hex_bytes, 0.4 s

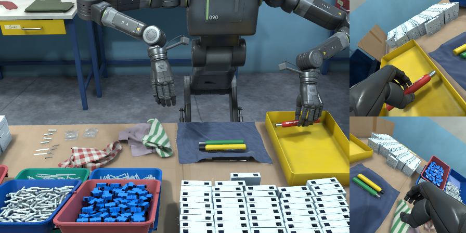R -20 635 1118, 14 99 -3, 12 -5 -99, 30, tips 15 24 124, 21 69 125, 4 69 125, -13 70 121, -28 72 109. L 447 737 1131, -14 99 -3, -8 2 100, 17, tips 16 -30 124, 21 -63 126, 4 -61 126, -13 -59 122, -28 -58 110. Base. Camera 808, -1 53 85, 100 1 0

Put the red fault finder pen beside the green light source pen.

800800800800800800AF8800800800800800800800800800800800800800800800A797FA6F59228128B3F8F800800800800800800800800800800800800800800800800800800
